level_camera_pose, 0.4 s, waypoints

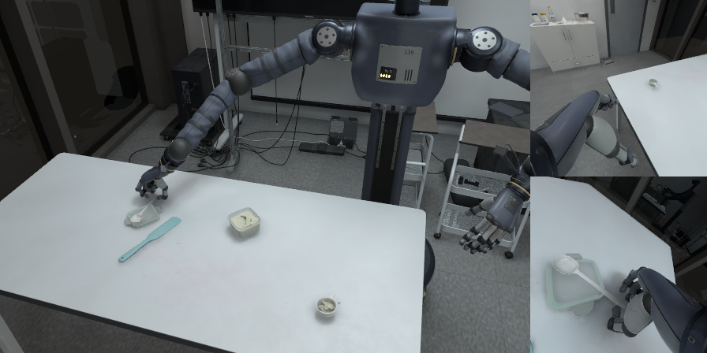R -421 960 1207, -5 99 -12, -98 -3 20, 17, tips 17 25 106, 17 69 108, 6 44 74, -10 40 66, -21 39 60. L 479 791 841, -53 81 24, 39 -2 92, 96, tips 15 13 123, 21 -105 124, 4 -106 126, -13 -107 122, -28 -103 103. Camera 964, -2 59 81, 100 4 0
R395740552495599488402497520017t500500500i500500500m500500500r500500500l500500500 L620698460447581524539498592096t500500500i500500500m500500500r500500500l500500500

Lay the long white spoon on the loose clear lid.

R397720554496599488400497507017m500500499 Lt500500501l500499499
